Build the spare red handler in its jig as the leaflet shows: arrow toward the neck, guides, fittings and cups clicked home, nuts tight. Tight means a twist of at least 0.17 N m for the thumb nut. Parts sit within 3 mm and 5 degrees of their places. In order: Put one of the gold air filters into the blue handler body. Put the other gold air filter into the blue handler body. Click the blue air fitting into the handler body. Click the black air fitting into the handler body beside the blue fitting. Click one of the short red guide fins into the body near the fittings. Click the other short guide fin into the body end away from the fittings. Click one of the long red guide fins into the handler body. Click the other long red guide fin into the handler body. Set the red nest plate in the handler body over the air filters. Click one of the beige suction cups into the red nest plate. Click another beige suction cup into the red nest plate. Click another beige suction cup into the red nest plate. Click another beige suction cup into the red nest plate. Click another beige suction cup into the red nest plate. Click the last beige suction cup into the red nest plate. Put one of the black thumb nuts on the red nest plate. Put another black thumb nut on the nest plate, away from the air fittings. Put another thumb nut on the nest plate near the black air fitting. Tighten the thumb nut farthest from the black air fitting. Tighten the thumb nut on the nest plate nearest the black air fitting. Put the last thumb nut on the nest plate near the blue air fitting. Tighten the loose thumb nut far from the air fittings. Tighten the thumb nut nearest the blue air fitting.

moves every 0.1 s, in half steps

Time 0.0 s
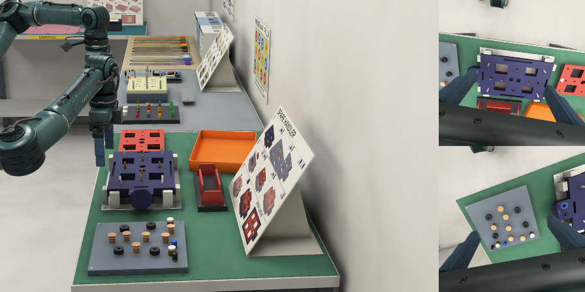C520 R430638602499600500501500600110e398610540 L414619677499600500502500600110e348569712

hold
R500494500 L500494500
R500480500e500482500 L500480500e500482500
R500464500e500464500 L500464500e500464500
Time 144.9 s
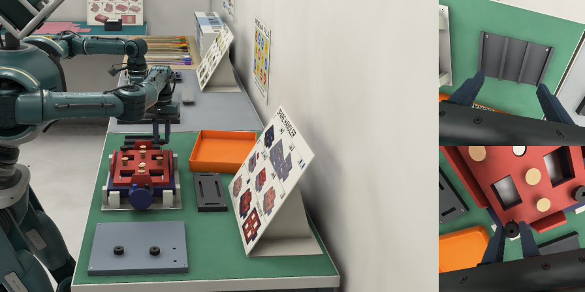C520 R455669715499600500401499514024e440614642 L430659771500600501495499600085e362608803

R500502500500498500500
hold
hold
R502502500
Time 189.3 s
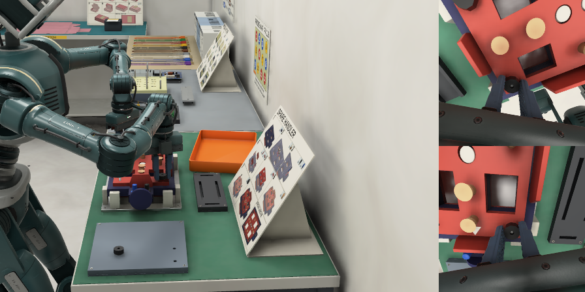C520 R459675658500600499593500537023e439630588 L425675713500600500444500417023e408611786

hold
hold
R500500500500502500515 L500500500500502500514
R500500500500502500509 L500500500500502500509
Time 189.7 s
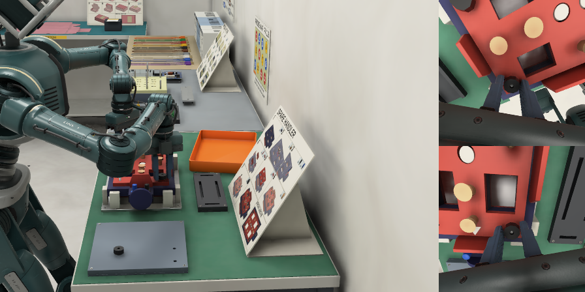C520 R459675658500600499593500537031e439630588 L425675713500600500442500418031e408611786

hold
R500500500
hold
hold
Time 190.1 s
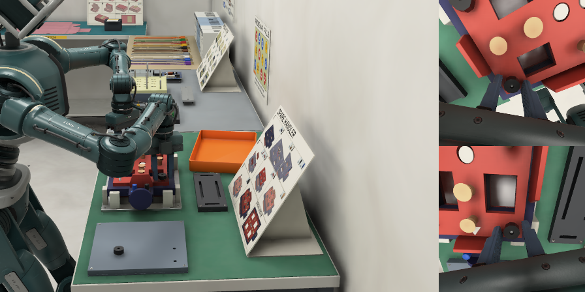C520 R460675658500600499593501536032e439630588 L425675713500600500442500418032e408611786

R500502500500492500500
R500500500500454500500 L500488500
R500500500500414500500 L500476500
R500500500500394500500e504480494 L500472500
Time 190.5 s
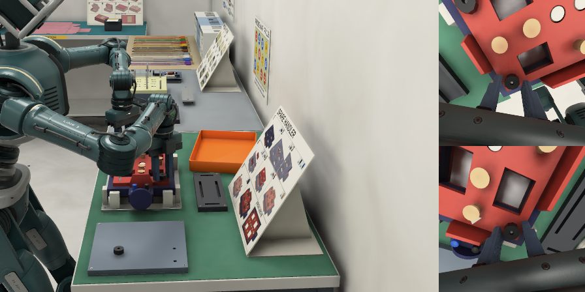C520 R459676658500600500569500572032e440629587 L425672713500600500442500418032e408610786

R500500500500390500500 L498476500500492500500
R500500500498388502500 L500486500500460500500e500488500
R500500500498390502500 L500496500500426500500e502492498
R500500500500390500500 L500500500500410502500
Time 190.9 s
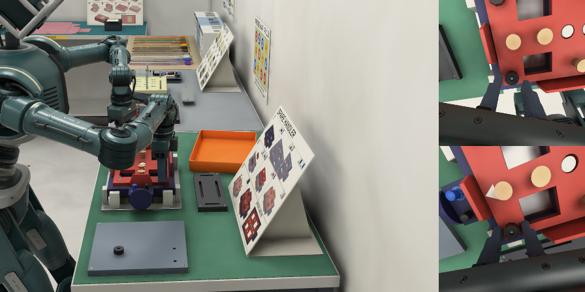C520 R460676658500600499493501600032e440625587 L425669713501600500477500403032e408608786

R500496500500398500500 L500500500500406502500
R500482500500436500500 L500500500500406500500
R498468496500476500505 L500500500500406500500
R495458478500486500500 L500500500500406500500
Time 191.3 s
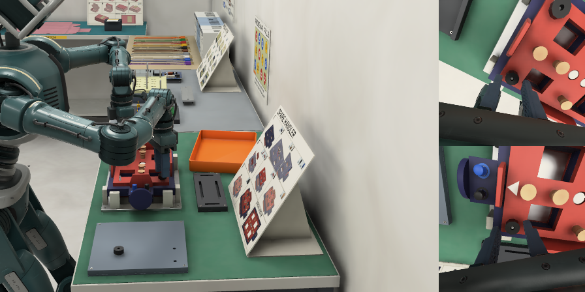C520 R459671658500600500454500589037e441623586 L425669713500600500546500411032e408609786

R490456455500478500497 L500500500500406500500e500498502
R483468433500472500500 L500500498498406500500
R478482419500468502500 L500500498498406500500
R478492413498466502500 L500500500500406500500
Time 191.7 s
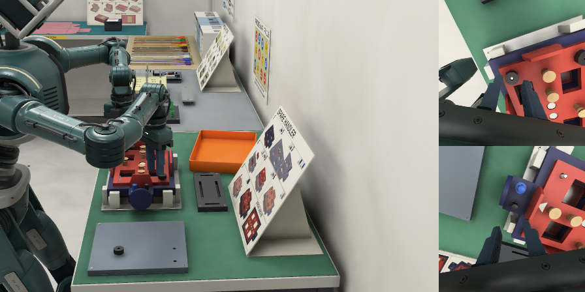C520 R455665642500600500436500576034e436619573 L425669713501600500593499463032e408610786

R478498411498464500500 L500500500500412500500
R478504411500464500500e440488421 L500500500500446500500
R478506411500464502500e434486423
R478508411500466502500 L500500500500498502500e500494502
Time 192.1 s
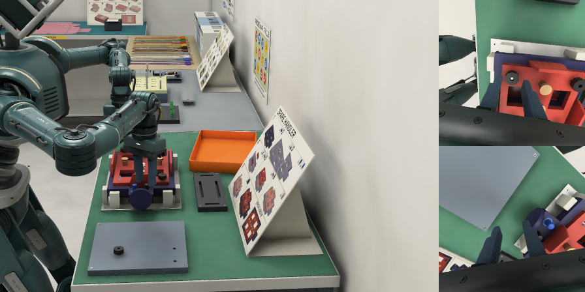C520 R451665623500600501417500556034e423617556 L425669713501600500600499495032e408610786

R478512411498464500500 Le500492502
R478514411498464500500 L500500500500500500500
R478516413500464502500
R478518411500464502500
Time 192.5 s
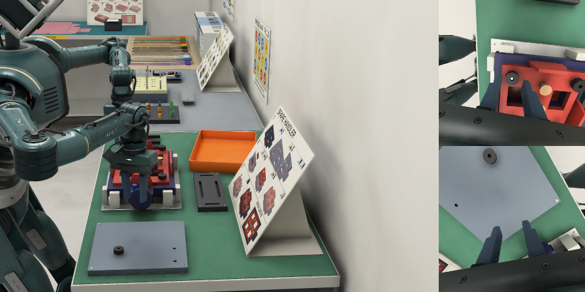C520 R446668604499600501405499532034e405615543 L425669713500600500600500495032e408609786

R476520411500464500500
R478524413498464500500
R478528417498464502500
R482532425500468502500
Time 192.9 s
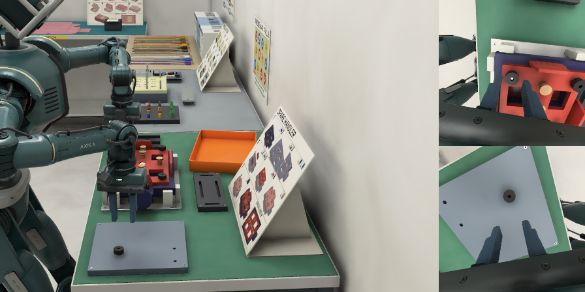C520 R441674585499600500400499506034e387611536 L425669713500600500600500495032e408609786

R485534435500472500500
R488530457498478500500
R493524480498486500500
R498514494500494500500
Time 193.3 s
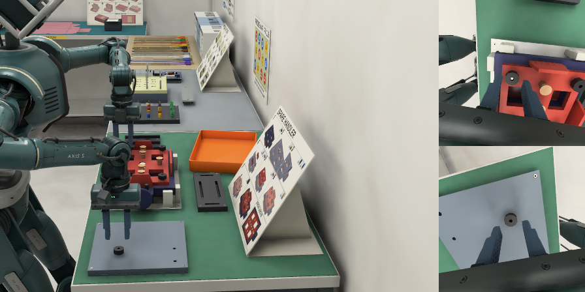C520 R439680577499600500400499492034e380609535 L425669713500600500600500495032e408609786

R500504498
hold
hold
R502508500
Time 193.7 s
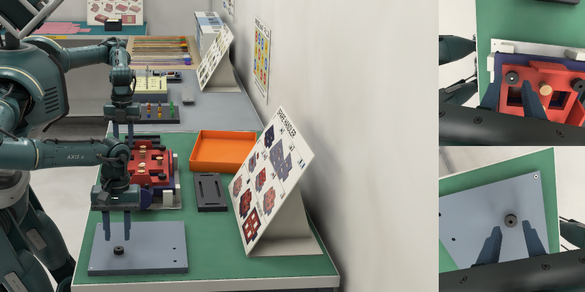C520 R439680577499600500400499492034e380609535 L425669713500600500600500495032e408609786

R504518500
R502530500
R502536500
R500530500
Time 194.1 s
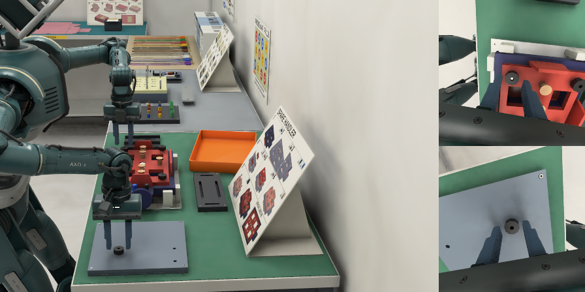C520 R439687577499600500400499492034e382610535 L425669713500600500600500495032e408609786

R500518500
R500510500
hold
hold
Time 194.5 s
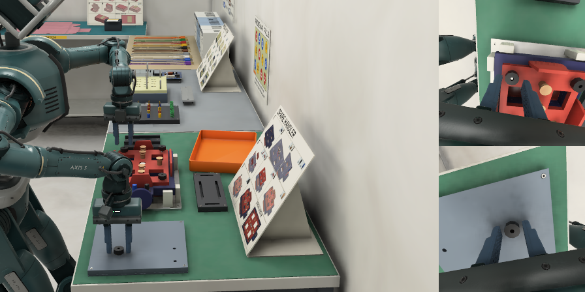C520 R439689577499600500400499492034e382611535 L425669713500600500600500495032e408609786

R500500500500498500466
hold
hold
hold
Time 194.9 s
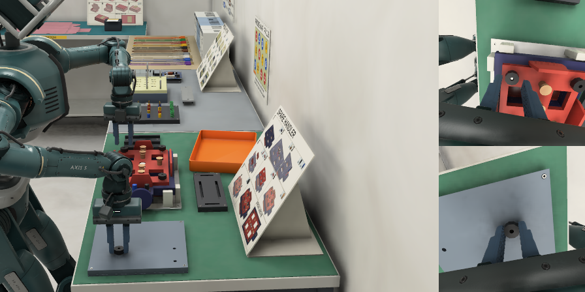C520 R439689577499600500400499491023e382611535 L425669713500600500600500495032e408609786

hold
hold
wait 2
R500476500 L508490500500490500505
R500452504500498500500 L518482503500480500500
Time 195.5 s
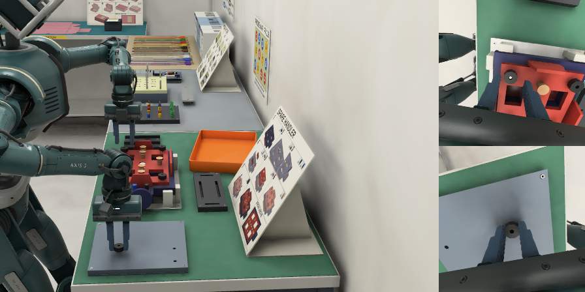C520 R439685577499600500400499491022e382610535 L426668713500600500600500500037e408609786

R497442522500486500500 L530482503500474500500
R494446544500474500500 L540486504500468500497
R493456564500466500500 L546490504500466500500
R492466574500462500500 L548494504500466500500
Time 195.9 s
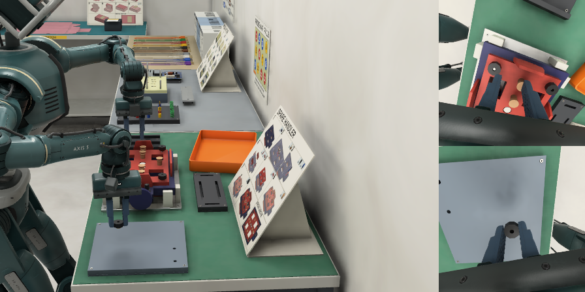C520 R438674588499600500404499471022e384610536 L435665714500600500597500524034e409608785

R490472580500462500500 L548496504500466500500
R490476580500462500500e563512519 L548498504500464500500
R490480582500462500500 L548500504500464500500
R490482582500462500500 L548502504500466500500
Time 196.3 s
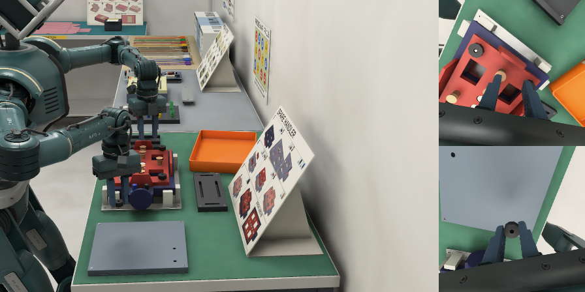C520 R436669605500600499417499445022e397613540 L445665715500600500587500549034e412608783

R490484582500462500500 L546504504500466500500
R490486584500462500500 L544508504500466500500e515498487
R490488582500462500500 L534512504500474500500
R490490584502462500500 L524512503500480498500
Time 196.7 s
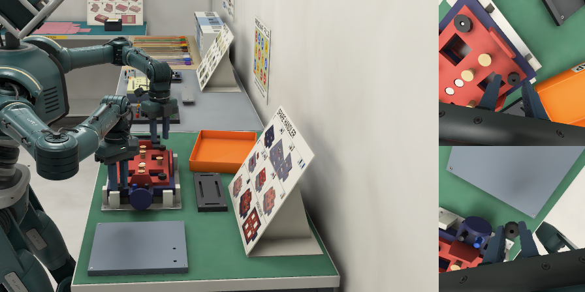C520 R434666623500600499436499423022e415616549 L454667716499600500574500567034e415608780

R490492584502462500500 L512508501
R490492584500462500500
R490496582500462500500 L500500500500500500500
R488500584500462500500
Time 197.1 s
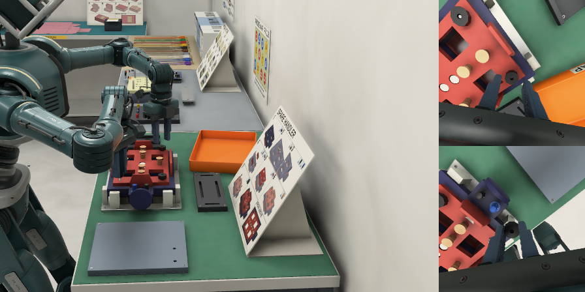C520 R431665642500600499461499408022e430619565 L455668716500600501572500569034e415609780

R490506580500464500500
R490512574502466500500e539506572
R493518552502474500500e524504549
R499520528500482500500
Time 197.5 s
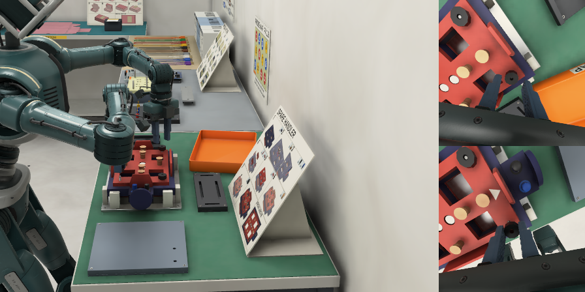C520 R430668655500600499483499402022e439621581 L455668716500600501572500569034e415609780

R499512512
R500504502 L500500500
R500500500502500500500
hold
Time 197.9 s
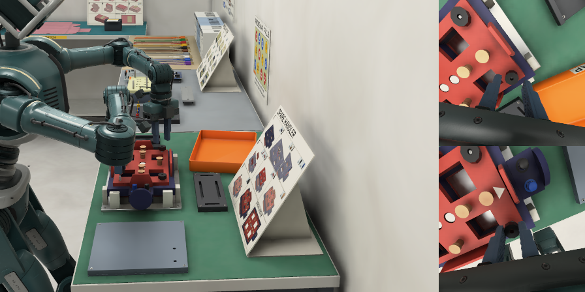C520 R430669656500600500485500401022e440621582 L455668716500600501572500569034e415609780

L500502500
R498502500 L500512500
R496506500 L502524498500500502500
R498508500 L502528498
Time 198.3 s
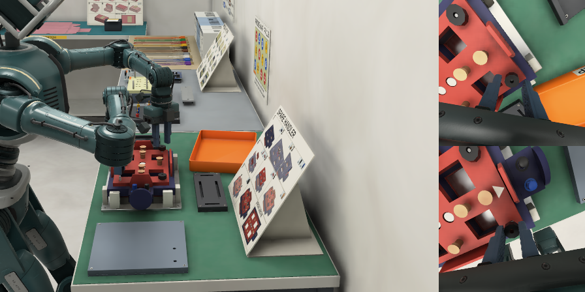C520 R429670656500600500485500401022e439622582 L455671716499600501572501569034e415610779

R500508500 L502526498
R500510500 L500516500
R500514500 L500506500500500500466
R500514500
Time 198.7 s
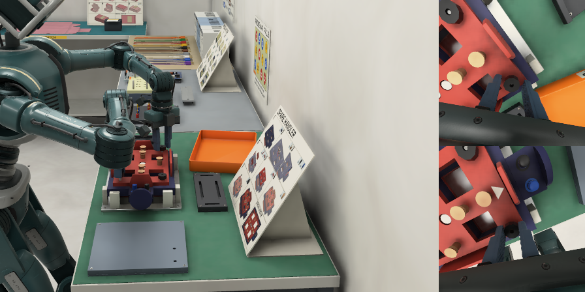C520 R429673656500600500485500401022e439623582 L455674716499600500572500569030e416612779

R500512500
R500508500
hold
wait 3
R500504500502546500500 L500500500500544500500
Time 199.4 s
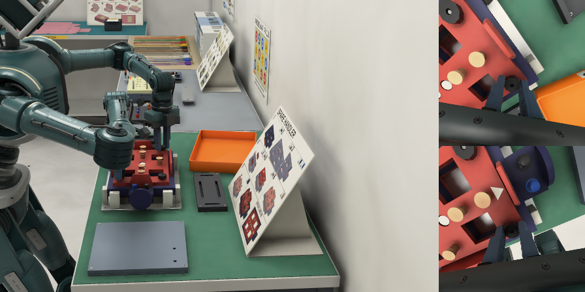C520 R429674656500600500485500401022e439624582 L455674716499600500572501569023e416612779

R500504500502592500500 L500500500500588500500e502494498
R500504500502610500500 L500500500500604500500
R500504500502610500500 L500500502498604500500
R500504500502610500500 L500500502498606500500e500494500
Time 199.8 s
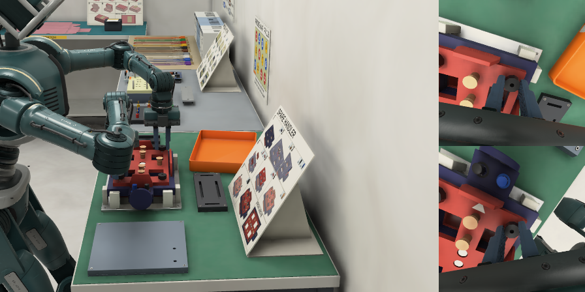C520 R429674656500600500422500438022e438627582 L455674715499600500600501504023e416612779

R500504500502610502500 L500500502500604500500
R500504500500610502500 L502500502500604498500
R500504500500612500500 L502500500500606498500
R500504500500612500500e498504500 L502500500500606498500e502494500
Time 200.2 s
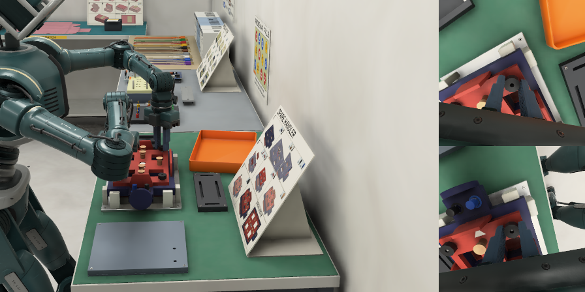C520 R429674656500600500401500514022e437631582 L455674716499600501573501432023e416611779

R500504500502612502500e500490496 L502500500498606500500
R500504500502612502500 L502500500498606500500
R500504500500610500500e498508500 L502500500498604498500
R500504500502610500500e498504500 L502500500498604498500
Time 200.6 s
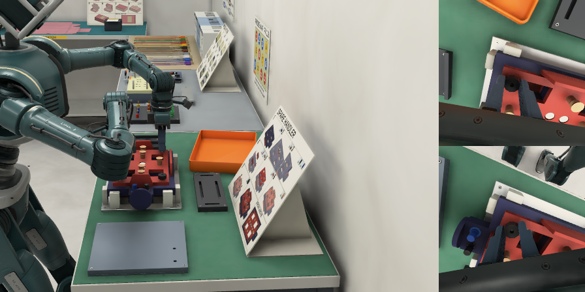C520 R429674656500600500444500583022e437631582 L455674716499600501503501400023e416610779

R500504500502610502500e500494494 L502500500498604500500
R500504500502610502500 L502500500498604500500
R500504500502612500500e496510500 L502500498498598500500
R500504500502612500500e498506500 L502500498498562500500
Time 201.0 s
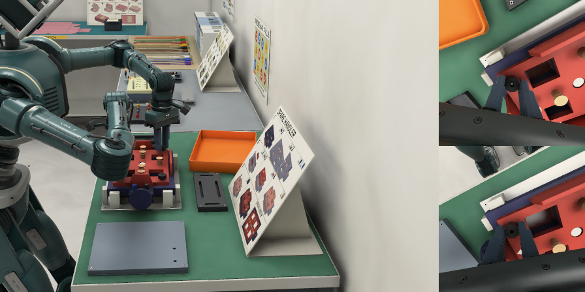C520 R429674656500600500522500598022e437631582 L455674716499600501433500426023e416610779

R500504500502612500500e502490496
R500504500502610500500
R500504500502602500500 L502500498500500500500
R500504500502566500500
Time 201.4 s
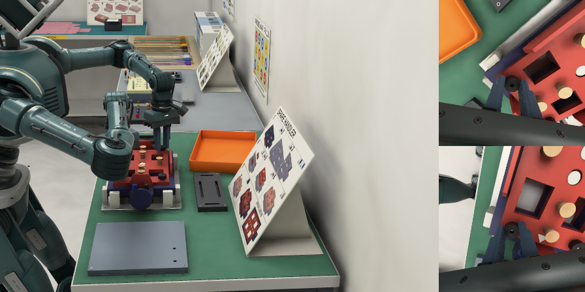C520 R429674656500600500586500552022e437631582 L455674716499600501426499433023e416610779

hold
R500504500500506500500
hold
hold
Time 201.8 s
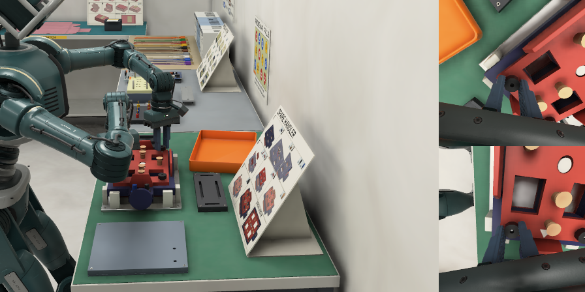C520 R429674656500600500591500542022e437632583 L455674716498600501426499433023e416610779

R500504500500500500515 L502500498498498498514
R500504498500500500510 L502500498498498498509
L500502500500500500500
hold
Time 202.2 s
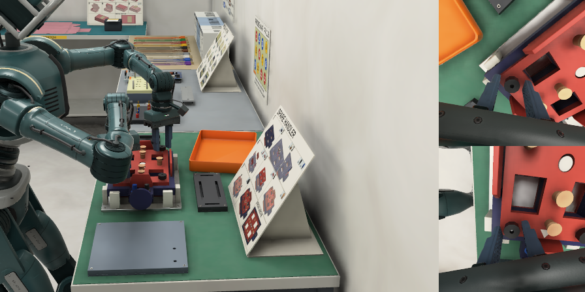C520 R429674656500600500591500542032e437632582 L455674716499600500426500433037e416610779

hold
hold
L500500500500500500505
hold
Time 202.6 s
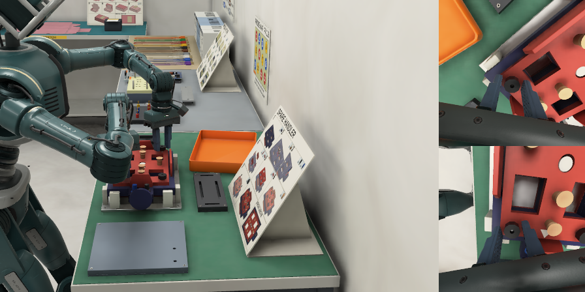C520 R429674656500600500591500542032e437632582 L455674716499600500426500433032e416610779

R500500502500492500500 L500500500500492500500
R500500502500456500500 L500500500500454500500e500494500
R500500500500418500500 L500500500500414500500
R500500498500400500500e504478496 L500500500500396500500
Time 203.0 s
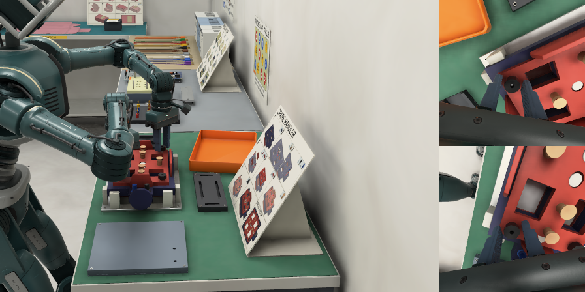C520 R429674656500600500573500568032e437630582 L455674716499600500452500412032e416610779

R500500500500396500500 L500500500500394502500
R500498500500394500500 L500500500502392502500
R500500500498396500500 L500500500502390500500e502496498
R500500500498396500500 L500500500500392500500
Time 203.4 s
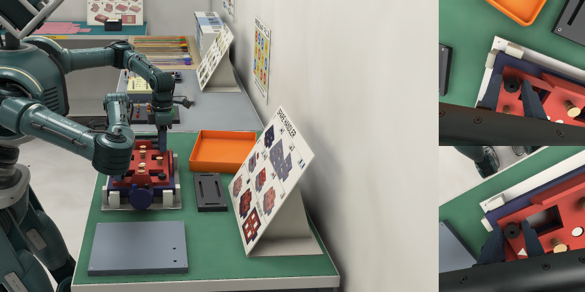C520 R429674656499600500503500600032e438627582 L455674716499600501530501405032e416610779

R500500500500396500500 L500500500500392500500
R500500500500396500500 L500500500500392502500
R500500500500396498500 L500500500502392502500
R500500500500396500500 L500500500502394500500e502498498
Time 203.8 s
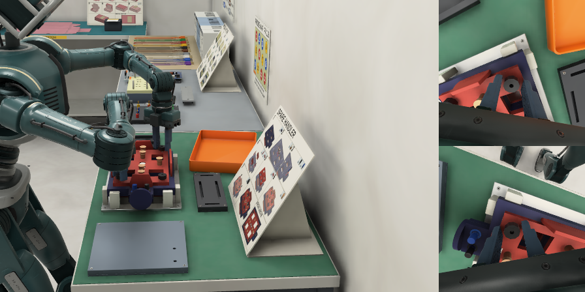C520 R429674656500600501432499573032e439624581 L455674716498600500590502457032e416611779

R500500500498396500500e506478500 L500500498500392500500
R500500500498396500500 L500500498500392500500
R500500500500396500500 L500500502500392500500
R500500500500396500500 L500500500500392500500
